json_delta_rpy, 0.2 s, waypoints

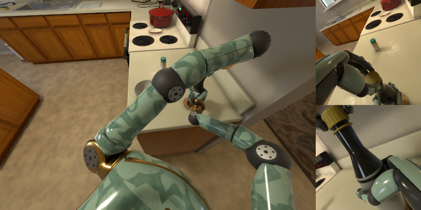R 533 133 1025, 55 80 -24, 82 -57 0, 15, tips 13 21 102, 18 52 103, 4 46 103. L 514 111 1147, 31 -5 -95, -16 -99 -1, 23, tips 13 -22 104, 20 -58 105, 5 -57 105. Camera 110 44 1428, 45 35 -82, 61 -79 0

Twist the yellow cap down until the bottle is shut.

{"right": {"position": {"x": 0.5, "y": -0.5, "z": -5.1}, "rotation": {"roll": 0.0, "pitch": 0.2, "yaw": 0.0}, "grip": 0.00, "thumb": {"thumb_x": -0.7, "thumb_y": 26.0, "thumb_z": -8.0}, "index": {"index_x": -1.4, "index_y": -15.0, "index_z": -5.2}, "middle": {"middle_x": 0.6, "middle_y": -8.2, "middle_z": -4.1}}, "left": {"position": {"x": 1.0, "y": -0.4, "z": -0.2}, "rotation": {"roll": 0.4, "pitch": 0.4, "yaw": -1.0}, "grip": 0.10, "thumb": {"thumb_x": 2.0, "thumb_y": -20.0, "thumb_z": -7.0}, "index": {"index_x": -2.0, "index_y": 11.0, "index_z": -3.0}, "middle": {"middle_x": 0.0, "middle_y": 10.0, "middle_z": -4.0}}}
